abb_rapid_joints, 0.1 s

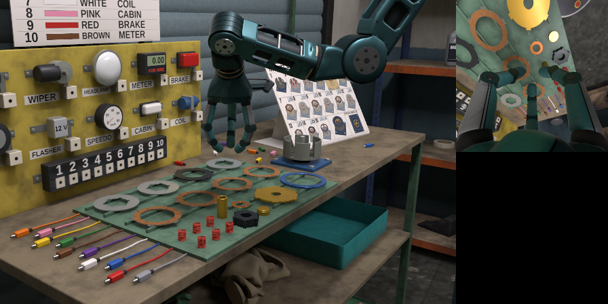R joints -62 26 82 -42 -112 -92, 338 341 152, 0 0 -100, -75 66 0, 29, tips 0 -23 153, 20 11 153, -20 11 153. Torso joints 845. Base. Camera -497 949 414, 78 -57 -26, -58 -81 1
MoveAbsJ [-62.1,25.5,82.2,-42.5,-112.2,-91.5], vmax, fine, tool0;
g_MoveTo 29.2;
Set_thumb [0.0,-23.1,152.7];
Set_index [19.7,11.4,152.8];
Set_middle [-19.7,11.4,152.8];
Set_torso [845.0];
Set_base [0.0,0.0,0.0];

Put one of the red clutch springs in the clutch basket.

MoveAbsJ [-62.1,25.5,82.3,-42.4,-112.2,-91.6], vmax, fine, tool0;
g_MoveTo 29.7;
Set_index [20.2,11.9,153.1];
Set_middle [-20.2,11.9,153.1];
Set_base [0.0,0.0,5.9];
